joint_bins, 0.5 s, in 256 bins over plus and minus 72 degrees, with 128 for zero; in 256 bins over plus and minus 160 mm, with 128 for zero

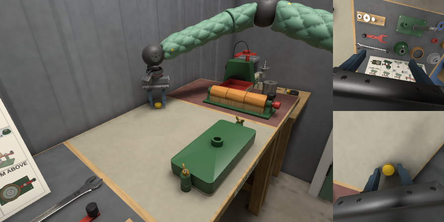R joints 111 15 -114 85 -68 74 -69, 830 75 24, 0 0 -100, 74 67 0, 44. L joints 17 108 2 106 113 -103 16, 538 659 275, 0 0 -100, 0 100 0, 110. Torso joints 454. Camera 246 567 366, 66 -61 -45, -70 -71 -7

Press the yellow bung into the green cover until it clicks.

128 128 128 128 128 128 128 10 128 128 128 128 128 128 128 255 128
